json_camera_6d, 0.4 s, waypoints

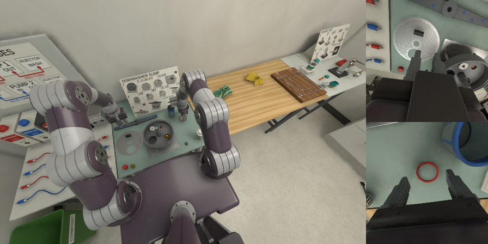R -5 -49 950, 0 52 86, -40 -78 47, 78. L -371 12 766, 0 51 86, 89 -39 23, 27. Base. Camera 1689, 0 -50 -86
{"right": {"position": [-0.005, -0.049, 0.950], "rotation": [-0.916, 0.344, -0.207, -0.401, -0.784, 0.473], "gripper": 0.078}, "left": {"position": [-0.371, 0.012, 0.766], "rotation": [-0.449, -0.769, 0.455, 0.893, -0.387, 0.228], "gripper": 0.027}, "base": [0.000, 0.000, 0.000]}

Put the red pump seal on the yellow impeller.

{"right": {"position": [-0.007, -0.033, 0.980], "rotation": [-0.916, 0.342, -0.209, -0.401, -0.791, 0.461], "gripper": 0.078}, "left": {"position": [-0.371, 0.012, 0.766], "rotation": [-0.449, -0.769, 0.455, 0.893, -0.387, 0.229], "gripper": 0.027}, "base": [0.000, 0.000, 0.000]}
